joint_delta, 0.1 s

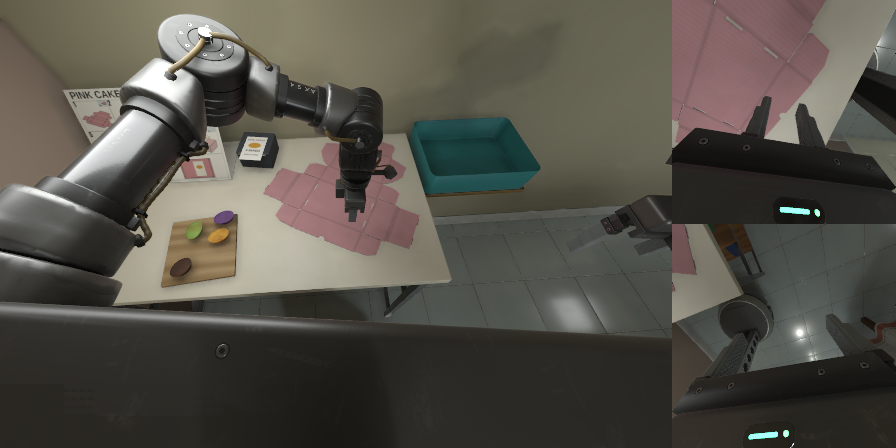R joints -8 117 5 135 -67 15 142, 317 -475 295, 0 0 -100, 0 -100 0, 110. L joints 94 -6 -113 86 -67 7 -86, 477 -23 128, -3 0 -100, -100 -4 3, 35. Torso joints 823. Base. Head 3 60. Camera 117 3 682, 50 3 -87, 5 -100 0

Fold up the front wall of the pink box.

R501500500501499500500500 L484534522533472478765465 B500500500
